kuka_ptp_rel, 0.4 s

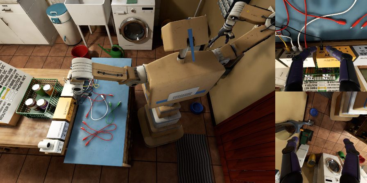R joints 10 131 7 129 -73 42 44, 227 -438 266, 0 0 -100, 0 100 0, 126, tips 0 -74 146, 0 74 147. L joints 12 136 -74 117 -20 3 77, 104 683 119, 9 30 -95, -96 29 0, 24, tips 0 21 147, 0 -20 147. Torso joints 568. Base. Camera -453 344 1077, 47 -9 -88, -24 -97 -3

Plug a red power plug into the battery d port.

L: GRIP(126.1)
L: SET_thumb({thumb_x 0.0, thumb_y 46.5, thumb_z -2.9})
L: SET_index({index_x 0.0, index_y -47.7, index_z -2.8})
